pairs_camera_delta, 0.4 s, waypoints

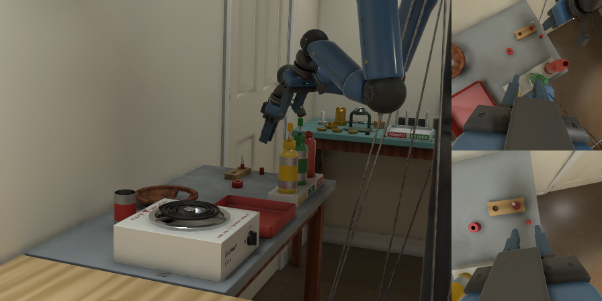R 136 -42 2121, -30 89 33, 38 -20 90, 34. L 188 -125 1850, -24 75 62, 90 -7 44, 32. Base. Camera 521, 2 -98 -21

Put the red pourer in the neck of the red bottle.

R: position x=-66 y=+26 z=+6 rotation rx=-1.8 ry=-4.5 rz=-3.4 | L: position x=+0 y=+0 z=+0 | base forward=+0 left=+0 turn_left=+0.0
